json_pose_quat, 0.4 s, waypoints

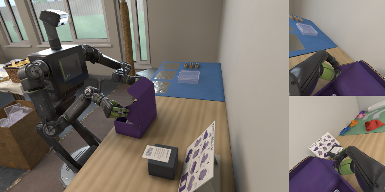R 548 -138 182, 81 40 -43, 44 -90 -1, 0, tips 16 41 124, 27 53 126, 6 54 123, -10 43 56, -22 42 50. L 555 141 185, 82 -38 -42, -42 -91 0, 0, tips 15 -39 123, 21 -50 125, 6 -51 123, -10 -42 56, -22 -41 51. Base. Camera 971 -784 658, -39 80 -46, 91 40 -8
{"right": {"position": [0.548, -0.138, 0.182], "rotation": [0.123, -0.823, -0.190, -0.521], "gripper": 0.000, "thumb": [0.016, 0.041, 0.124], "index": [0.027, 0.053, 0.126], "middle": [0.006, 0.054, 0.123], "ring": [-0.010, 0.043, 0.056], "little": [-0.022, 0.042, 0.050]}, "left": {"position": [0.555, 0.141, 0.185], "rotation": [0.115, 0.824, -0.179, 0.526], "gripper": 0.000, "thumb": [0.015, -0.039, 0.123], "index": [0.021, -0.050, 0.125], "middle": [0.006, -0.051, 0.123], "ring": [-0.010, -0.042, 0.056], "little": [-0.022, -0.041, 0.051]}, "base": [0.000, 0.000, 0.000]}

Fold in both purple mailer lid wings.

{"right": {"position": [0.546, -0.114, 0.182], "rotation": [0.091, -0.832, -0.137, -0.529], "thumb": [0.021, 0.072, 0.107], "index": [0.019, 0.034, 0.117], "middle": [0.005, 0.042, 0.118], "little": [-0.021, 0.041, 0.051]}, "left": {"position": [0.553, 0.115, 0.183], "rotation": [0.079, 0.834, -0.126, 0.532], "thumb": [0.021, -0.067, 0.109], "index": [0.019, -0.033, 0.116], "middle": [0.005, -0.038, 0.116], "little": [-0.021, -0.041, 0.052]}}
